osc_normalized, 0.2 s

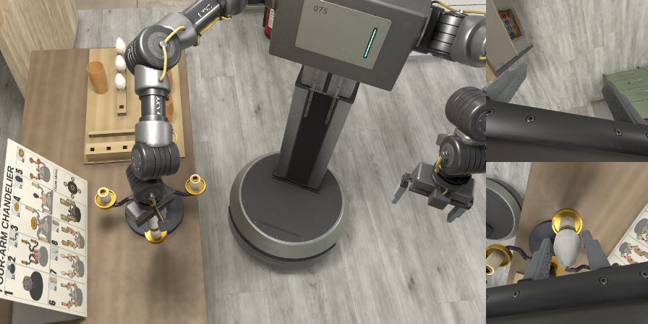R 651 -297 200, 0 0 -100, 89 -45 0, 44. L 506 291 444, 0 0 -100, 0 100 0, 110. Base. Camera 1109 33 1369, -52 -13 -85, -34 94 6

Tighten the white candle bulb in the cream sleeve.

[-0.001, -0.001, -0.004, 0.000, 0.000, 0.640, 0.21, 0.000, 0.000, 0.000, 0.000, 0.000, 0.000, -1.00, 0.000, 0.000, 0.000]
